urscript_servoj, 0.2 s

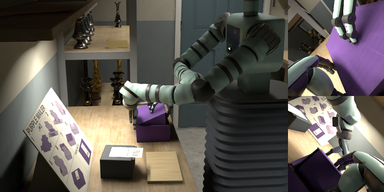R joints 51 11 -77 101 27 -110 121, 413 85 904, 32 4 -95, 94 12 33, 61, tips 13 3 104, 18 77 105, 4 77 106. L joints 52 26 -42 59 107 -81 -40, 528 93 860, -4 0 -100, -6 100 0, 63, tips 13 -2 105, 18 -78 106, 4 -78 105. Torso joints 318. Base. Camera 578 1565 1452, -6 -95 -30, -100 7 0
servoj([0.8913, 0.1907, -1.3414, 1.7593, 0.4768, -1.9221, 2.1093]) # right
rq_move(62) # right
set_thumb([0.013, 0.003, 0.104]) # right
set_index([0.018, 0.077, 0.105]) # right
set_middle([0.004, 0.077, 0.106]) # right
servoj([0.8996, 0.4540, -0.7310, 1.0319, 1.8655, -1.4169, -0.6977]) # left
rq_move(56) # left
set_thumb([0.013, -0.002, 0.105]) # left
set_index([0.018, -0.078, 0.106]) # left
set_middle([0.004, -0.078, 0.105]) # left
set_torso([0.318])
set_base([0.000, 0.000, 0.0000])

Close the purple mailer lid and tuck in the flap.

servoj([0.8969, 0.1771, -1.2466, 1.7492, 0.6776, -1.9558, 2.0422]) # right
rq_move(61) # right
set_thumb([0.013, 0.002, 0.104]) # right
set_index([0.018, 0.078, 0.105]) # right
set_middle([0.003, 0.076, 0.105]) # right
servoj([0.9005, 0.4542, -0.7310, 1.0321, 1.8658, -1.4174, -0.6967]) # left
rq_move(111) # left
set_thumb([0.013, -0.013, 0.105]) # left
set_index([0.018, -0.069, 0.105]) # left
set_middle([0.004, -0.066, 0.105]) # left
